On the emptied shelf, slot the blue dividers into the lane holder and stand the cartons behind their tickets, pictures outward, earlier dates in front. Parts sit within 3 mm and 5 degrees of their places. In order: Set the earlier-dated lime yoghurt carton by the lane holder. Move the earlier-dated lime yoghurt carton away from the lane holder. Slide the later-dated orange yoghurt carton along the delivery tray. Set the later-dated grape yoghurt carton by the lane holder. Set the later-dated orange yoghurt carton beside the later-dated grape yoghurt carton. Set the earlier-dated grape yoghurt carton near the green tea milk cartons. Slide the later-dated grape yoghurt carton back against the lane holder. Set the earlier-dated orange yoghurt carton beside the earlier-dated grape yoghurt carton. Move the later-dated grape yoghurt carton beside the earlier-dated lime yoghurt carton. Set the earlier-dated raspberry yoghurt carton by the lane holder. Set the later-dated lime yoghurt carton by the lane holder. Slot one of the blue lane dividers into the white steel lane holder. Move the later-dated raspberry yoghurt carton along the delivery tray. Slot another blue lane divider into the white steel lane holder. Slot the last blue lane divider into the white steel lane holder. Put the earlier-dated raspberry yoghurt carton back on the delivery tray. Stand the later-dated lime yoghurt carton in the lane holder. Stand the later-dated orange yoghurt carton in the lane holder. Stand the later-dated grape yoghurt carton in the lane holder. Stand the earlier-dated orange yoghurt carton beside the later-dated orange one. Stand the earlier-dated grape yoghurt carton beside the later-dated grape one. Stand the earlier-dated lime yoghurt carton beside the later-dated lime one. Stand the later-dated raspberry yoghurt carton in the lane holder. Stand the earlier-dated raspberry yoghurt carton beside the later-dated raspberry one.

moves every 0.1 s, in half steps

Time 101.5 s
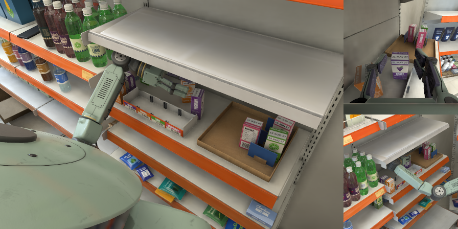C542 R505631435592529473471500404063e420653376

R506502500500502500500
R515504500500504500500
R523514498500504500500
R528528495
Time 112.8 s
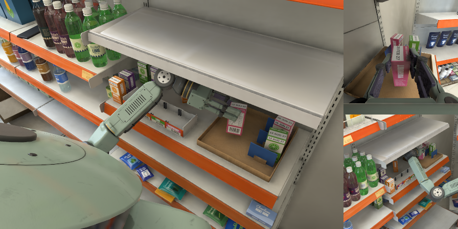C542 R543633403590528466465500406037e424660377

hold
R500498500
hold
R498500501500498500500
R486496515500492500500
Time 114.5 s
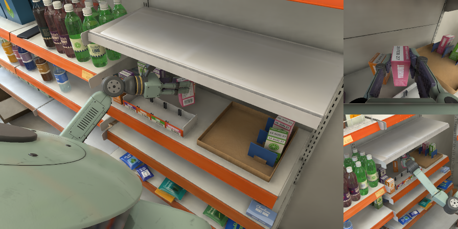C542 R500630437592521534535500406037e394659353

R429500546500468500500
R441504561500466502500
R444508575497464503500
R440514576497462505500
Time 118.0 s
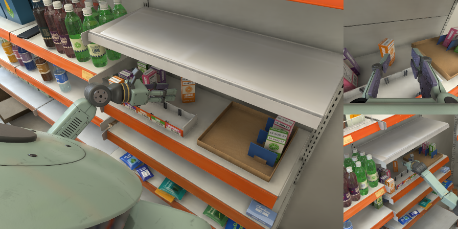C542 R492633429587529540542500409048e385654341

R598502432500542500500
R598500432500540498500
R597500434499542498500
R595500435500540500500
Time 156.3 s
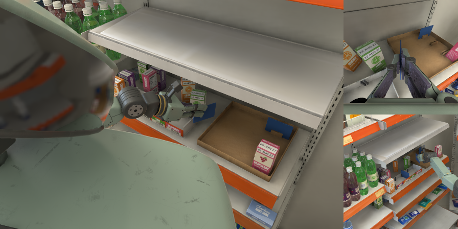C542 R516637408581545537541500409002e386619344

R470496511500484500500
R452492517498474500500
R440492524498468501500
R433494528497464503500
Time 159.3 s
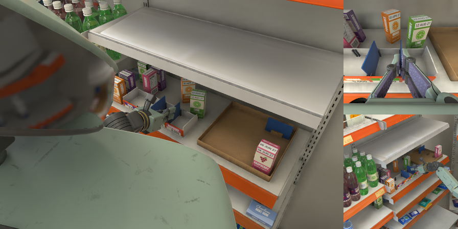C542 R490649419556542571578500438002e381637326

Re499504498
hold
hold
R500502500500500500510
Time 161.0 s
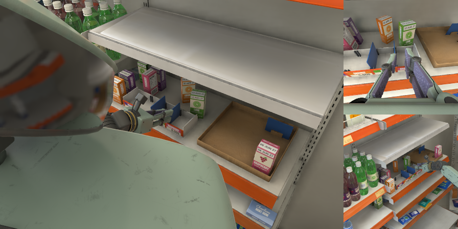C542 R487641409566542563569500428019e375621315

R563486489498538500500
R573490490500540500500
R581494491502538500500
R584500492500538498500
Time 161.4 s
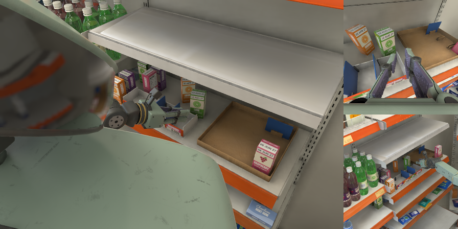C542 R502639407580542543547500412019e378607327

R588502493500540498500
R588502493500540500500
R586502493500540500500
R588504493500540500500
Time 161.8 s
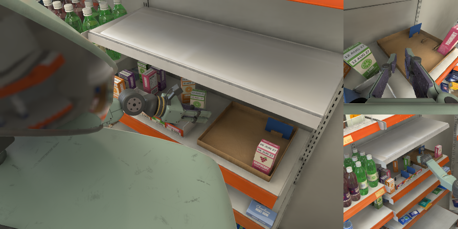C542 R520640406589542518520500402019e387619345

R588506495500540498500
R587504497500540498500
R587504499500540500500
R584502503502538500500
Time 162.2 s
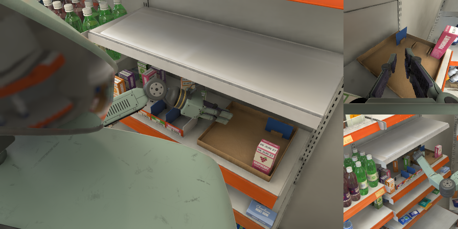C542 R538641405590542493492500400019e403630363

R581502504502538500500
R579502507500538500500
R569502511500534500500
R564502516500534500500
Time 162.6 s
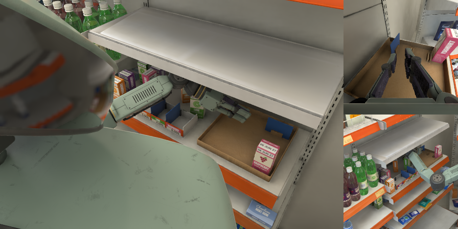C542 R554641407585542469466500406019e424633377

R559506519500534500500
R560508523500534500500
R557508521502530500500
R550508515502524500500
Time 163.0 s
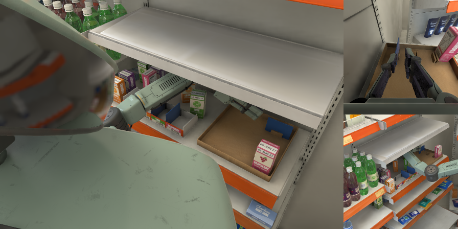C542 R565643411576542450445500417019e447631385

R531506508500514500500
R514504501500506500500
hold
R500500500
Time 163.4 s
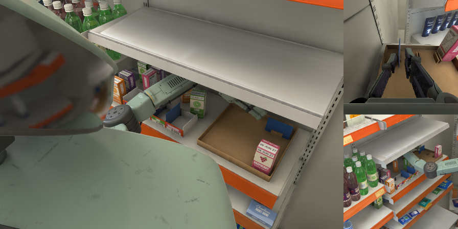C542 R568643411573542446441500419019e455630386

hold
Re497486503
Re491472504
Re490458506
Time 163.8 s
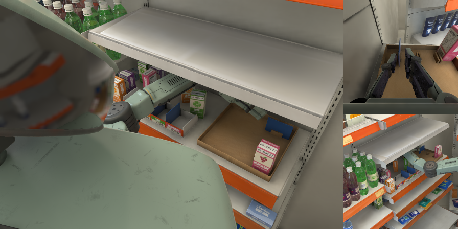C542 R568643411573542447441500419019e455627387

Re492452506
R500500502e497458505
Re496478501
hold
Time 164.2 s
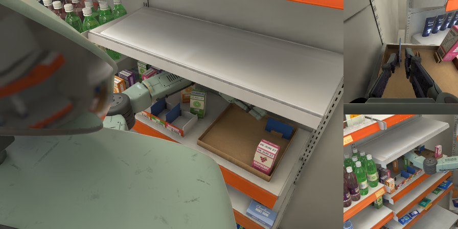C542 R568643412573542447441500419019e453620387

hold
hold
R508502500500504500500
R519508497500506500500
R530516487500506500500
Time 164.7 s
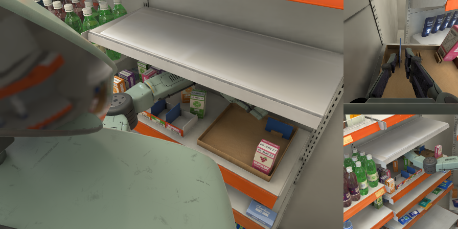C542 R570644412572542445440500420019e456620388

R537524474
R538526472
R534522473
R523516483
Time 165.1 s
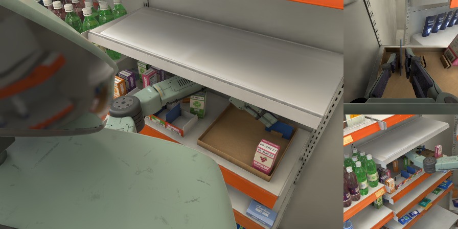C542 R577649406571542444438500421019e460623388

R515510489
hold
hold
hold
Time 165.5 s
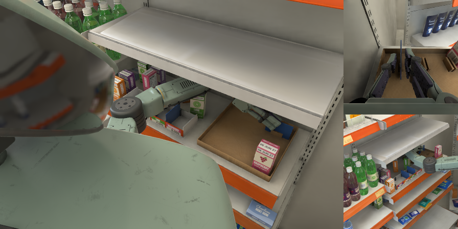C542 R579650405572542444438500421019e461623388

R500500500500500500481
hold
hold
hold
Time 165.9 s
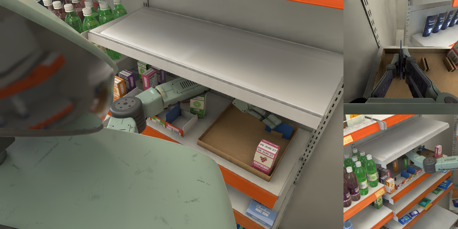C542 R579650405572542444438500421003e461623387

hold
hold
hold
hold
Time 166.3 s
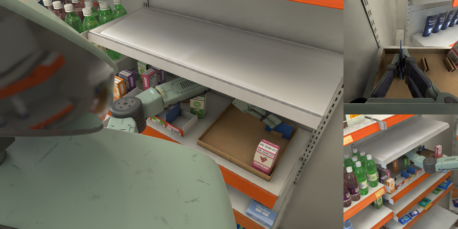C542 R579650405572542444438500421002e461623387

R500494500
R500484500
R500476500
R498472500
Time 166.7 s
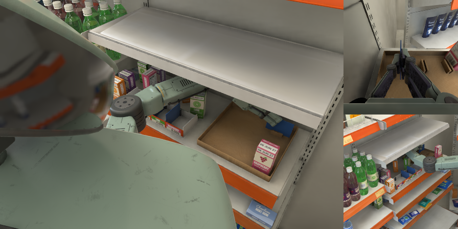C542 R579647405571542444438500421002e461622388

R498476500
R496478499500498500500
R496486499
hold
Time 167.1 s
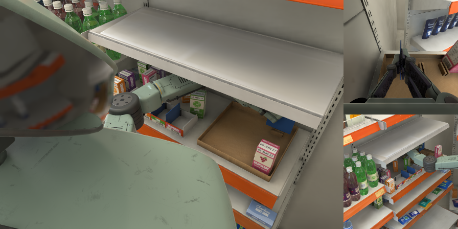C542 R579643405572542445439500421002e460620388

hold
R500500502
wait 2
Re502518499
Re505542495
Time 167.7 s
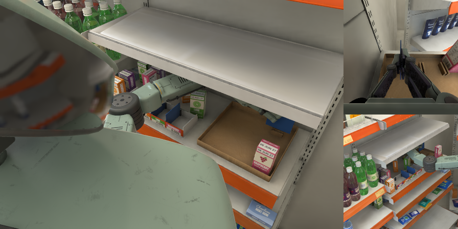C542 R579643405572542445439500421002e460621388

Re510550494
R496500499500498500500e500542494
R477496500500490500500e467530494
R454494501500480500500e426518492
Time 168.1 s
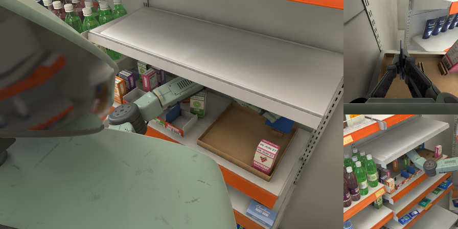C542 R577643405573543447441500419002e459630386

R431490505500470498500
R415494503498466500500
R406496503498462500500
R406498503498462500500
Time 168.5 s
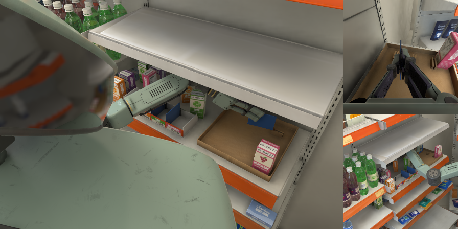C542 R561641406584542466463500407002e433632381

R408498504500462500500
R406498505500462500500
R405494507500462500500
R403492508500462500500
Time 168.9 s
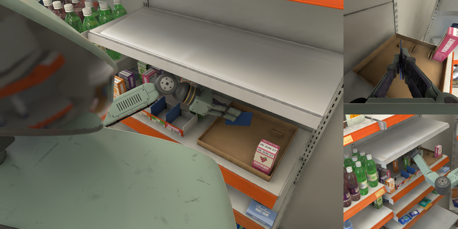C542 R541641407590542491490500401002e409631368

R401488510500460500500
R398484511500460502500
R399480516500462502500
R398480522500462502500
